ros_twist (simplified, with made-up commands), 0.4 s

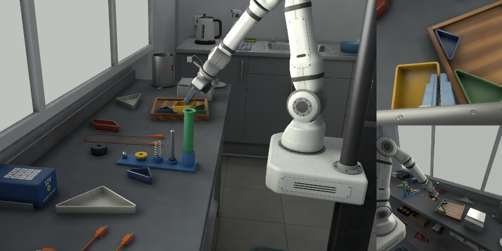R 514 -118 98, 56 -7 -82, -9 -100 2, 3. Base. Camera 151 1356 546, 22 -91 -34, -97 -24 2

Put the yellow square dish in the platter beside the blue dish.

twist: {linear: {x: 0.036, y: -0.137, z: -0.005}, angular: {x: -0.04, y: -0.16, z: -0.67}}
gripper: {position: 0.000}
cmd_vel: {linear: {x: 0.000, y: 0.000}, angular: {z: 0.000}}
